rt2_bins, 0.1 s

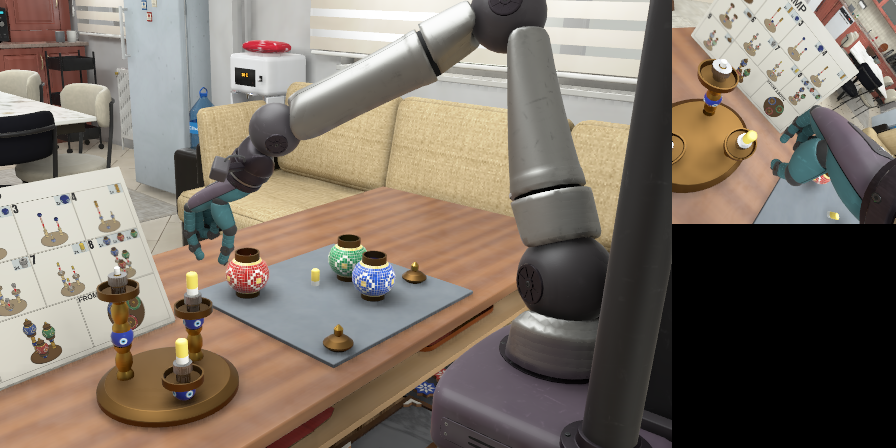R 575 133 180, 0 -2 -100, 97 25 -1, 15, tips 15 25 124, 15 69 125, 6 43 72, -10 41 62, -21 39 56. Base. Camera -220 772 566, 61 -73 -31, -76 -65 2

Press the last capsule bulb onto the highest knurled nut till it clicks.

0 131 110 122 128 128 132 214 128 128 128 128 128 128 128 128 130 128 127 129 128 128 128 128 128 128
